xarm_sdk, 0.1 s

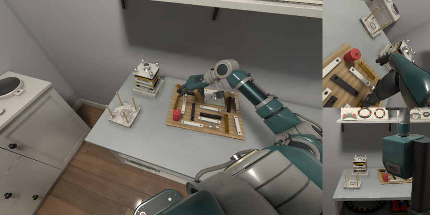R 465 -385 147, 16 -15 -98, 56 83 -4, 96, tips 15 -12 123, 24 105 124, 6 106 125, -10 40 66, -22 40 60. Base. Head -26 54. Camera 118 -38 672, 53 -26 -81, -44 -90 0
arm.set_servo_cartesian([464.6, -385.2, 146.6, -177.9, 12.5, 146.1])
arm.set_gripper_position(850)
arm.move_thumb(15.1, -12.3, 123.0)
arm.move_index(24.0, 105.4, 124.3)
arm.move_middle(5.9, 106.3, 125.3)
arm.move_ring(-9.7, 39.9, 66.1)
arm.move_little(-21.5, 39.5, 59.6)
base.move(0.0, 0.0, 0.0)
head.move(-26.3, 53.6)

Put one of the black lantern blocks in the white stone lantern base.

arm.set_servo_cartesian([438.9, -392.8, 146.5, -178.4, 5.3, 145.0])
arm.move_thumb(14.9, -12.0, 123.1)
arm.move_index(23.1, 105.6, 124.2)
arm.move_ring(-9.7, 39.9, 65.9)
arm.move_little(-21.4, 39.5, 59.5)
base.move(0.0, 0.1, 0.0)
